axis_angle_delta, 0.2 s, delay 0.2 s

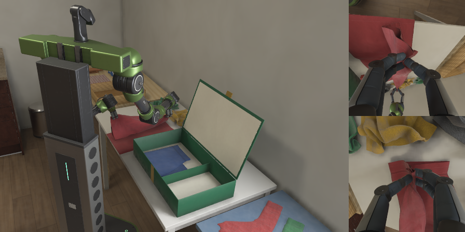R 758 -153 104, 27 13 -95, -60 -75 -28, 0, tips 0 4 141, 12 20 145, -12 21 145. L 430 101 180, 42 4 -91, 57 77 30, 0, tips 0 3 145, 12 -11 147, -12 -11 146. Base. Camera -1142 -938 1185, 82 31 -47, 38 -92 5

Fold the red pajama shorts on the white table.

right position: -1.0 -1.4 -1.3; rotation: 0.87 -0.48 0.10 3.1; thumb: 0.0 2.0 -1.4; index: 0.0 -2.0 -0.8; middle: 0.0 -2.1 -0.8
left position: -2.9 -3.4 -3.0; rotation: 0.85 0.43 0.29 2.7; thumb: 0.0 -2.9 -2.0; index: 0.0 2.5 -1.2; middle: 0.0 2.4 -1.2
base: 0.0 0.0 0.0
